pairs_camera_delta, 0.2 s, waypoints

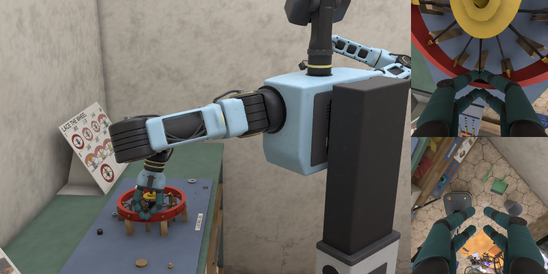R 409 -139 1588, 2 95 30, 80 -19 56, 13, tips 19 -14 131, 19 15 131, -19 15 131, -19 -14 131. L -177 228 1279, -18 98 7, 98 18 4, 0, tips 19 7 130, 19 -8 130, -19 -5 129, -19 5 128. Base. Camera 683, -2 -95 -30

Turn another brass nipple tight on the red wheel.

R: position x=+0 y=+0 z=+0 thumb thumb_x=+0 thumb_y=+1 thumb_z=+0 index index_x=+0 index_y=+0 index_z=+0 middle middle_x=+0 middle_y=-1 middle_z=+0 | L: position x=+4 y=+1 z=+1 rotation rx=+2.1 ry=-9.7 rz=+14.0 thumb thumb_x=+0 thumb_y=-14 thumb_z=-7 index index_x=+0 index_y=+22 index_z=-13 middle middle_x=+0 middle_y=+18 middle_z=-10 ring ring_x=+0 ring_y=-17 ring_z=-10 | base forward=+0 left=+0 turn_left=+0.0
